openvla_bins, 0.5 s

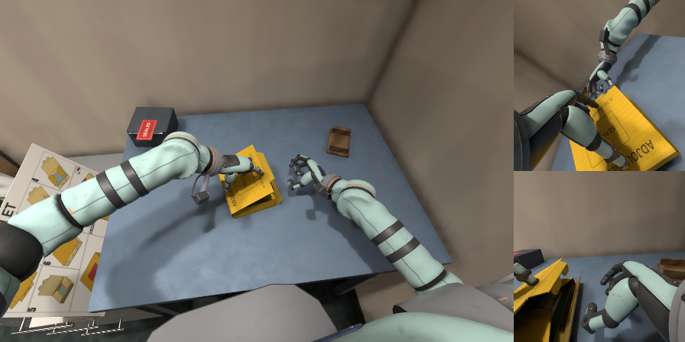R 88 8 681, -80 19 57, 13 -87 47, 24, tips 14 14 90, 14 64 91, 5 37 62. L -30 25 619, 14 49 86, -90 43 -10, 60, tips 13 11 103, 14 -86 105, 5 -37 62. Base. Head -17 50. Camera 1390, 3 -57 -82

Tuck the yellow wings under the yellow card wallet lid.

131 114 135 119 113 60 76 128 128 128 128 128 128 128 128 128 121 126 121 134 144 119 189 128 128 128 126 128 127 128 128 128 128 128 128 128 128
